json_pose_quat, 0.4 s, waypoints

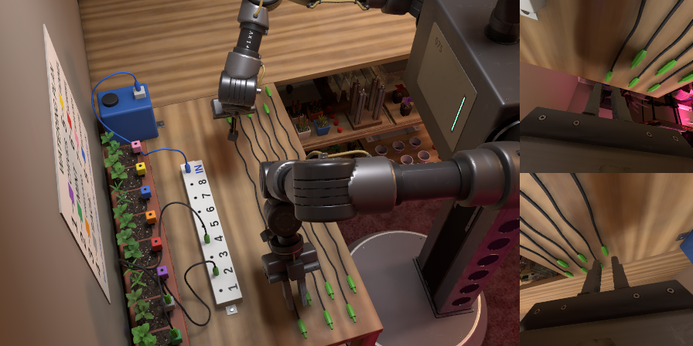R 542 -331 69, 6 -55 -83, 100 6 4, 19. L 478 252 71, -6 55 -83, -99 -16 -4, 19. Camera 631 745 1196, -10 -60 -79, -99 17 -1
{"right": {"position": [0.542, -0.331, 0.069], "rotation": [0.221, 0.660, 0.694, -0.184], "gripper": 0.019}, "left": {"position": [0.478, 0.252, 0.071], "rotation": [0.201, -0.731, 0.617, 0.209], "gripper": 0.019}}

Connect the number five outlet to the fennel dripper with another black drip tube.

{"right": {"position": [0.541, -0.340, 0.051], "rotation": [0.242, 0.635, 0.701, -0.216]}, "left": {"position": [0.473, 0.252, 0.053], "rotation": [0.218, -0.706, 0.629, 0.242]}}
